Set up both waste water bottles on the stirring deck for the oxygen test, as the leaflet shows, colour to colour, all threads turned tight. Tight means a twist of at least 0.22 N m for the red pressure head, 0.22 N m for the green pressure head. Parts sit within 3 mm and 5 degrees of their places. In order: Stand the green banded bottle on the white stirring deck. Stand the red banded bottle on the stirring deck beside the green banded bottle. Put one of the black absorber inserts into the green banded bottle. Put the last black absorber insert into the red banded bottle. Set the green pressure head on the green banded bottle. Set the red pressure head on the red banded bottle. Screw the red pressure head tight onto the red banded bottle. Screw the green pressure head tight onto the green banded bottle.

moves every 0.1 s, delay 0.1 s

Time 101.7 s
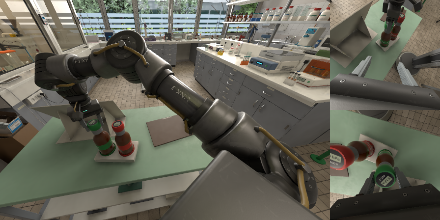C539 R418602344500600500414500450051e480522332 L371573311552577536556500417073e368519225 E461538

R500502501500555500500e502501501
R500502501500555501500e501501502
R500502501500555501500e502501503
R500502500500554501500e501501502
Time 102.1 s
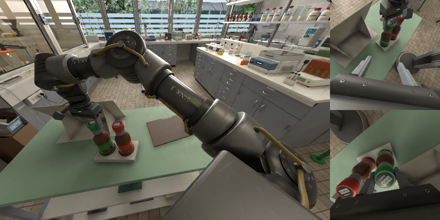C539 R418602344500600500407500537051e479523332 L371573311553577536556500417073e368519225 E461539

R500502500500555500500e501501501
R500502500500555500500e501501501
R500502500500555500500e502501502
R500502500500555500500e502500501
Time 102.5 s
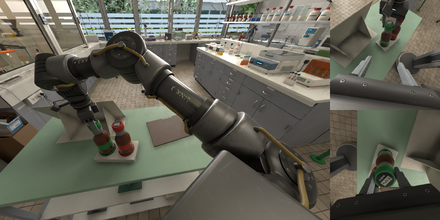C539 R418602344500600500453500588051e479523332 L371573311552577536556500417073e368519225 E461538

R500502500500555500500e501500501
R501502500500555500500e501500501
R501502500500555500500
R500502500500551500514e499507503
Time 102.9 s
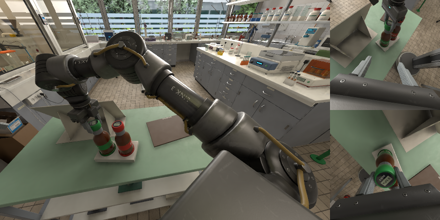C539 R418602344500600500541500591051e480523333 L371573311553577536556500417073e368519225 E461538

R500501500500533500500
hold
R500499499500498500500
R500499499500490500500
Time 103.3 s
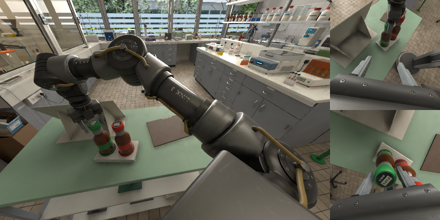C539 R418603344500600500573500568065e479524333 L371574311553577536556500417073e368519225 E461538

R500499500500473500500
R500500500500456500500
R500500500500447500500
R500500500500446501500e503485494
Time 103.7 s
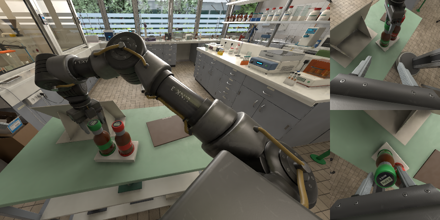C539 R418602344500600500534500594065e479522331 L371573311553577536556500417073e368519225 E461538

R500499500500445501500
R501499500500446500500e502492496
R501500500500446500500e500499499
R500500500500445500500e500501501
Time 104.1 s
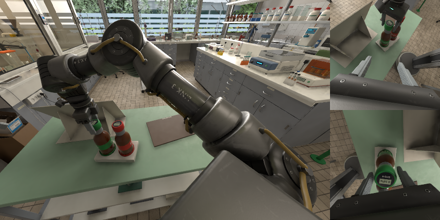C539 R418602344500600500465500594065e480517330 L371573311553577536556500417073e368519225 E461538

R500500500500446500500e500500500
R500500500501446500500e501501501
R501500500501445500500
R500500500500446500500e500499499
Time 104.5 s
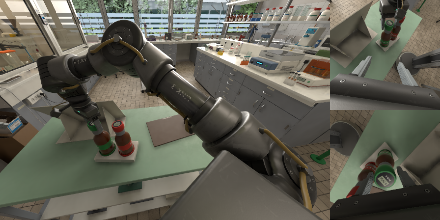C539 R418602344500600500408500540065e480518330 L371574311553577536556500417073e368519225 E461538

R500500500500446500500e500502502
R500500500500446500500e500502502
R500500501500445500500e501500500
R500500500500446500500e501499499
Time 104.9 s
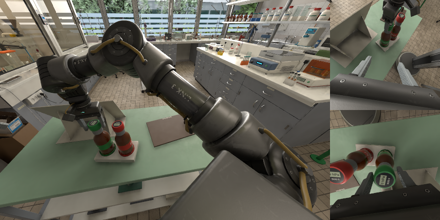C539 R418603344500600500412500453065e480518329 L371574311553577536556500417073e368519225 E461538

R500499499500445500500e500500500
R500499499500445500500e500501501
R500500500500445500500e501501501
R501501501500446500500e501500500
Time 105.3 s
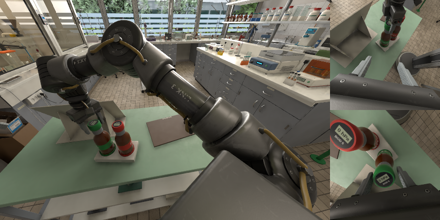C539 R418602344500600500472500404065e480518330 L371574311552577536556500417073e368519225 E461538

R501500501500445500500e501499500
R500499500500446500500e500500500
R500499499500446500500e500500500
R500500499500445500500e500500500
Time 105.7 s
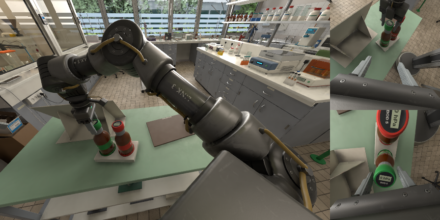C539 R418602344500600500549500413065e480518329 L371573311552577536556500417073e368519225 E461538

R500500500500445500500e501500500
R500500501500446500500
R500500500500446500500
R501499499500449500500e501492495
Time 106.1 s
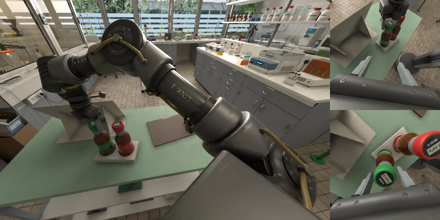C539 R418602344500600500594500466065e480517329 L371573311553577536556500417073e368519225 E461539

R501500499500467500500
hold
R500500501
R500499501500500500473
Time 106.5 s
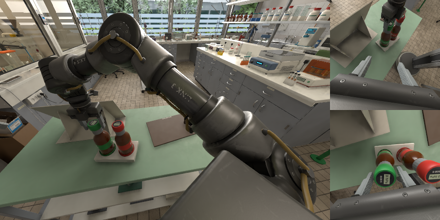C539 R418602344500600500599500514065e481515328 L371573311552577536556500417073e368519225 E461538

R500499500
hold
hold
hold
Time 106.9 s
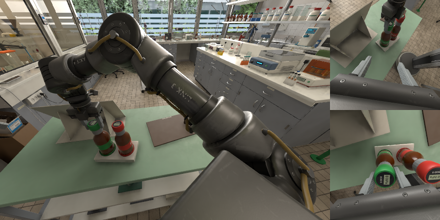C539 R418602344500600500599500514051e481515327 L371573311552577536556500417073e368519225 E461538

hold
R500501500500523500500
R500502500500545500500
R500502500500553500500
R500502500500554500500
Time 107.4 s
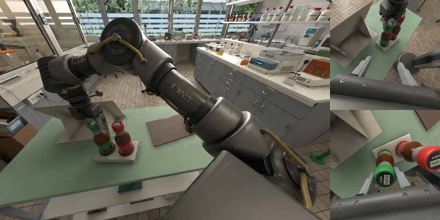C539 R418602344500600500593500463051e480518330 L371573311552577536556500417073e368519225 E461538

R500502500500555500500
R500502500500555500500
R500502500500555500500
R500502500500554500500e499506503
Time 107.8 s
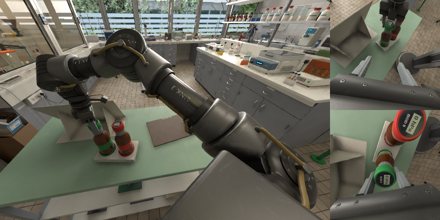C539 R418602344500600500547500412051e480521332 L371573311552577536556500417073e368519225 E461538

R500502500500555500500e500502501
R500502500500555500500e501501501
R500502500500555500500e500500500
R500502500500555500500e501500500
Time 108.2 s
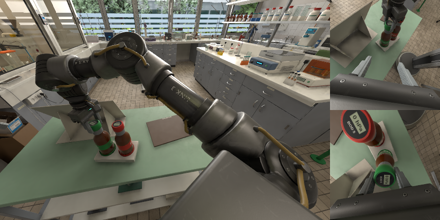C539 R418603344500600500460500408051e479523332 L371573311552577536556500417073e368519225 E461538

R500502500500554500500e500501500
R500502500500554500500e500502501
R500502499500555500500e500501501
R500502499500555500500e502500501
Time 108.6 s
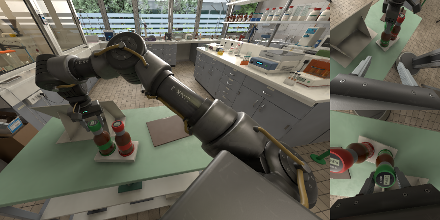C539 R418603344500600500410500456051e479523332 L371573311552577536556500417073e368519225 E461538

R500502500500554500500e501500500
R500502500500554500500e500503501
R499502500500554500500e500503501
R500502500500555501500e501501503
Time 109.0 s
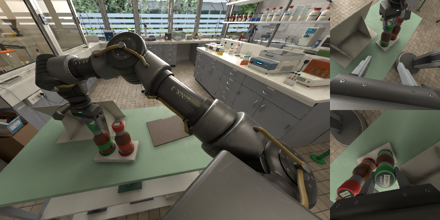C539 R418603344500600500410500543051e479523332 L371573311552577536556500417073e368519225 E461539

R500502500500555501500e501499502
R499502500500555500500e501499500
R499502500500555500500e500501500
R499502500500555501500e500502502
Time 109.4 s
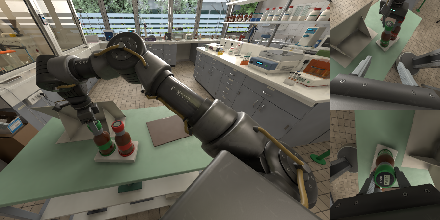C539 R418603344500600500468500595051e479523332 L371574311552577536556500417073e368519225 E461538

R500503500500555501500e501502503
R499502500500555500500e502500501
R499503500500555500500e500502501
R499502500500551500514e500502501
